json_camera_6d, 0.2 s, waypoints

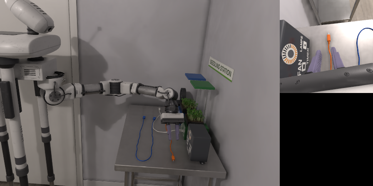R 167 222 1055, 2 95 -32, -99 -2 -12, 27. Camera 612, 5 -95 -32
{"arm": {"position": [0.167, 0.222, 1.055], "rotation": [0.122, -0.318, -0.940, -0.992, -0.017, -0.123], "gripper": 0.027}}

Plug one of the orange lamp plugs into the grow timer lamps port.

{"arm": {"position": [0.163, 0.229, 1.042], "rotation": [0.032, -0.321, -0.946, -0.998, -0.053, -0.016], "gripper": 0.027}}
